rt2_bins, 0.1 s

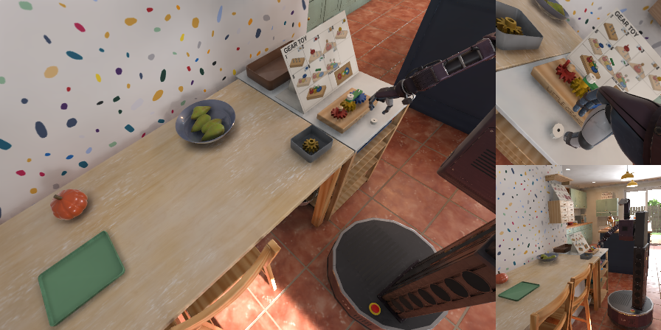R 451 -203 74, 0 0 -100, 97 24 0, 36, tips 13 15 104, 20 63 105, 5 63 105, -8 34 55, -18 33 50. Base. Camera 54 601 809, 54 -24 -81, -54 -83 -11

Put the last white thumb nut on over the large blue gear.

0 128 128 122 128 128 135 142 128 128 128 128 128 128 128 128 128 128 128 128 128 128 128 128 128 128
